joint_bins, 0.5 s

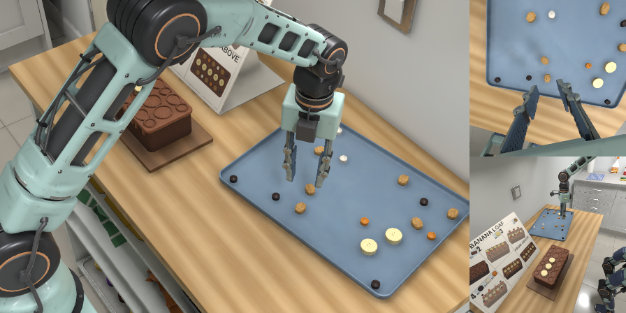R joints 6 36 9 94 -6 50 -31, 561 3 111, 0 0 -100, 59 -80 0, 41. Torso joints 403. Base. Camera -61 -625 1066, 41 56 -72, 81 -59 0

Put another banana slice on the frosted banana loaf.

159 154 121 95 130 135 102 76 128 128 128 128
